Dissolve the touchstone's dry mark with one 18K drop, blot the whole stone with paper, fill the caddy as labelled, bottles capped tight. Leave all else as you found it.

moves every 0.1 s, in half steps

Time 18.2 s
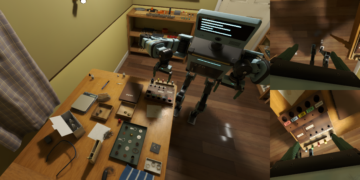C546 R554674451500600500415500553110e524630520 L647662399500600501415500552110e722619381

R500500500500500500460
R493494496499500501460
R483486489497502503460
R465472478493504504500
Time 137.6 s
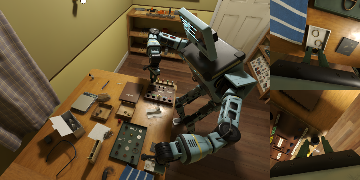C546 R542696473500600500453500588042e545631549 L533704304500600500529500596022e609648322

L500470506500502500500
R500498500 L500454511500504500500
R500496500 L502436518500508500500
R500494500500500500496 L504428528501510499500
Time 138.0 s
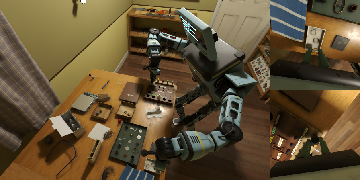C546 R542696473500600500453500588029e545631549 L533695306500600500532500595022e609645322

R500482503 L505426535501514499500
R499466507 L507432542500516500500
R495448517500502500500e515470517 L507448562500522500500e513476495
R491434527500506500500 L511468585500526500500
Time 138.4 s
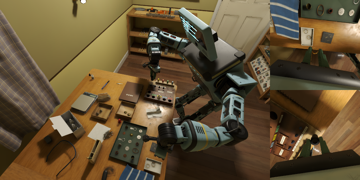C546 R541689475500600500453500588029e546628551 L534680316500600499544501590022e611639321

R483428547500512500500 L514484604501532499500
R478432564500518500500 L516496617501536499500
R472438579501524501500 L515500624501536499500
R470442581501526501500 L516502625501536499500e487498507
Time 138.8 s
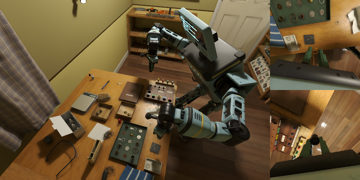C546 R538676486499600499462501593029e554624563 L538678337500600499563501578022e612640321

R476456566501520501500 L516500625501538499500e481496512
R486474541501512499500 L515500624503538500500e468498519
R492488520501506499500 L515502624501538499500e460500525
L515502624500536500500e453498532
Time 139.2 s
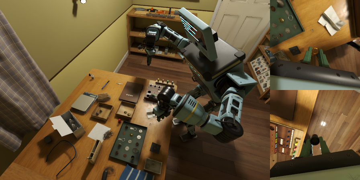C546 R533668498500600500475500597029e559624569 L541678364500600500582500558022e605639325

L516500625500536500500e453492535
L516498623503536500500
L516502623501536499500
L515502624500538500500
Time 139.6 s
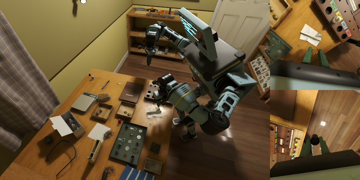C546 R533668498499600500475500597029e559624569 L546678394500600500595500530022e593638334

L516500623500538500500e441494565
L516498623501536501500e443488575
L516500623500536500500e444490582
L516500623501536499500e449494586
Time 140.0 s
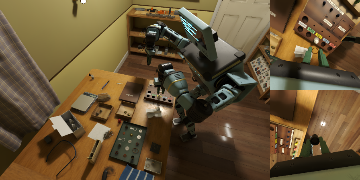C546 R533667498499600500475500597029e559624569 L550678421500600499600500503022e581636351

L516504617501536499500e454498589
L514506610501532501500e463496586
L511518587501526501500e474504569
L507528562500518500500e482514551
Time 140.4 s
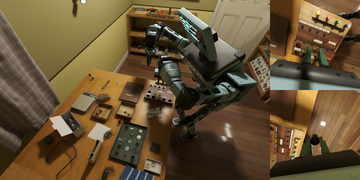C546 R533668498499600500475500597029e559624569 L553680444500600500598500479022e572635369

L505538541500512500500
L504544531500508500500
L504542525501506501500
L503538523501506501500
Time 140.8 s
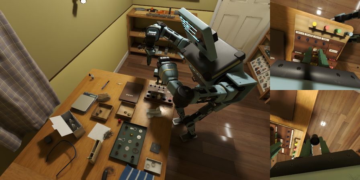C546 R533668498499600500475500597029e559624569 L554689451500600500596500472022e570640375

L503530517
L500520511500502500500
L500510506
hold
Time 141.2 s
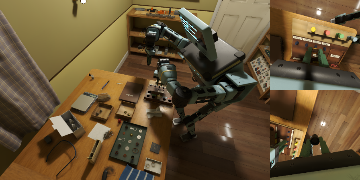C546 R533668498499600500475500597029e559624569 L554694454500600500595500470022e569643378

hold
L501506501
L503512503
L504518504
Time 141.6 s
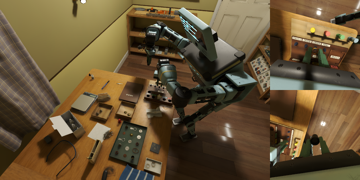C546 R533668498499600500475500597029e559624569 L555695454500600500595500470022e569644378

L503522503
L501524501
L500522500
L500516500
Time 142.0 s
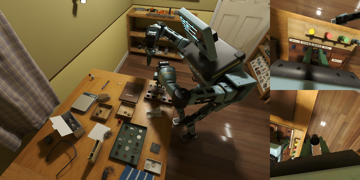C546 R533668498499600500475500597029e559624569 L555700455500600500595500470022e569647378

hold
L500502500
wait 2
L501500499500500500510
L501500499500500500504
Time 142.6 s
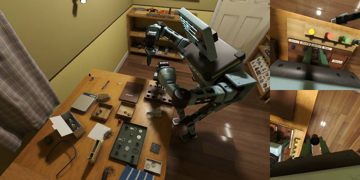C546 R533668498499600500475500597029e559624569 L555701455500600500595500470023e569647378

L500500500
hold
L500494500
L500486500
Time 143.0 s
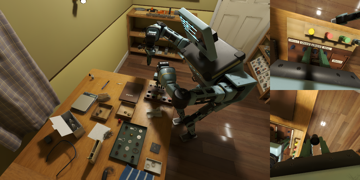C546 R533668498499600500475500597029e559624569 L555701455500600500595500470026e569647378

L500470497500498500500
L498454493500492500500e501468496
R501500496 L497440483500482500500
R500502489 L495430476500474500500
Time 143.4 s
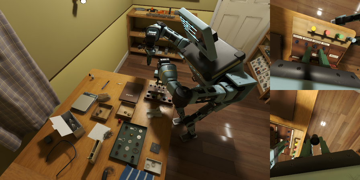C546 R533668498499600500475500597029e559624569 L555693454500600500597500474026e570641376

R499508466500496500500 L493432461500464500500
R500514439500494500500e469486454 L490444444500456500500
R500520412500490500500e457482429 L485462420501446499500
R500524395499488501500e451488412 L480480399501434499500
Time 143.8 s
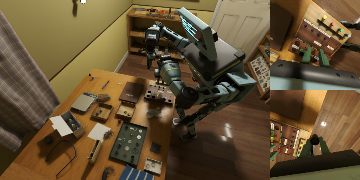C546 R533670486500600500470500596029e553621559 L552679441500600500600500509026e573635366

R500528387499486501500e452492402 L478496383500428500500
R501528385499486501500 L478500378500426500500
R500528387500488500500 L478500378500426500500e552498417
R500526387500488500500 L478500378500426500500e555494425
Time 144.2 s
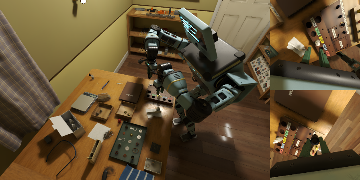C546 R533676464499600500462499593029e543621537 L548678418500600501584500554026e583636347

R500528395499488501500 L477500376500424500500
R500530412499490501500 L478500378500426500500
R501534435497492500500 L478500378499426499500
R500534456 L478500378499424499500
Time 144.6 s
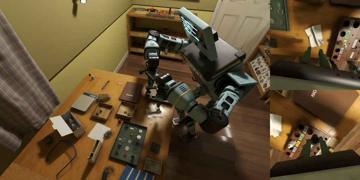C546 R533683442499600500454500589029e539624518 L542678388500600500535500594026e595636333

R499530475500498500500 L478500380500426500500e550498459
R500520486 L478500378500426500500
R501512493 L477500379499426501500
L478500378499424501500
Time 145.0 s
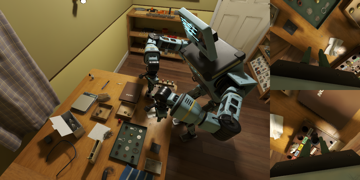C546 R533688438499600500454500589029e539627514 L537678362500600501479499598026e605637325

L480500379500426500500
L478500378500426500500e510496493
L477502382499428501500e506494497
Re501492501 L476502383499428501500e494496503
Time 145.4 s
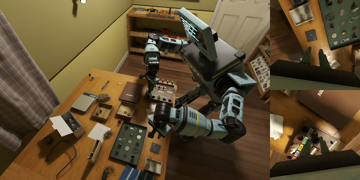C546 R533688438499600500454500589029e539627514 L533678338500600501435499576026e608637323

L480510396500438500500e490500507
L485518420497454500500
L489530445497470500500
L491540463499482501500
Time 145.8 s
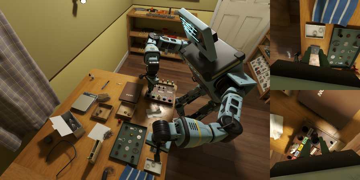C546 R533688438499600500454500589029e539626514 L529682317500600500409500541026e605638325

L492546471499488501500
L492546473499490501500
L494546475500492500500
L495544476500492500500
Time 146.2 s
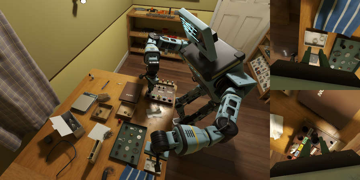C546 R533688438499600500454500589029e539626514 L527693311500600500406500533026e603642326

L495536479500492500500
L497524486499494501500
L498514493
hold
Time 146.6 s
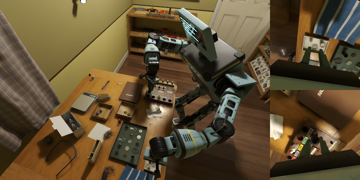C546 R533688438499600500454500589029e539626514 L527698308499600500404499529026e602645326

hold
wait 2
R496502499
R494504497
R494504497 L499500499
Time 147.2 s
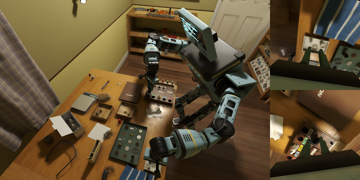C546 R532688438499600500454500589029e539626513 L527698307499600500404499529026e602645326

R496504499
R500504500
R500506500
R500508500
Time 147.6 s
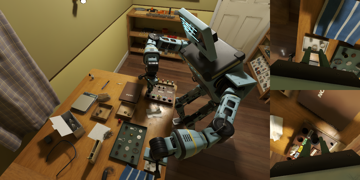C546 R532689438499600500454499589029e539627513 L526698307499600500404499529026e602645326

R499510499
R500510500
R500510500
R500508500
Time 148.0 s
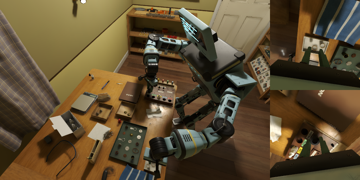C546 R532691438499600500454500589029e539628513 L526698307499600500404499529026e602645326

R500508500
R500510500
R500510500
R500510500
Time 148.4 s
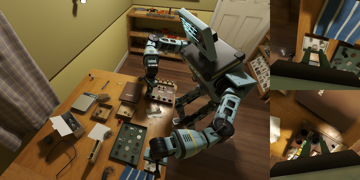C546 R532693437499600500454500589029e538629513 L526698307499600500404499529026e602645326

R501508501
hold
hold
L501502501
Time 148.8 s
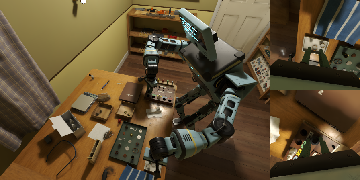C546 R532694437499600500454500589029e538630513 L526698307499600500404499529026e602645326

L502504504
L502506504
L502508504
L502508504
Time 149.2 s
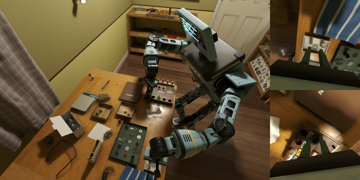C546 R532694437499600500454500589029e538630513 L527700308499600500404499529026e603646326

L503508506
L502508504
L501510501
L500510500
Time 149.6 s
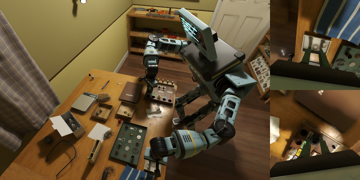C546 R532694438499600500454500589029e538630513 L527702309499600500404499529026e604647325

L500512500
L500510500
L500508500
L500506500
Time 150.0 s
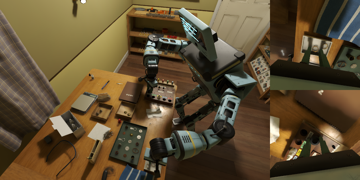C546 R532694438499600500454500589029e538630513 L527704309499600500404499529026e604648325

L500506500
L500504500
R500500500 L500500500
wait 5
L500500500500500500489
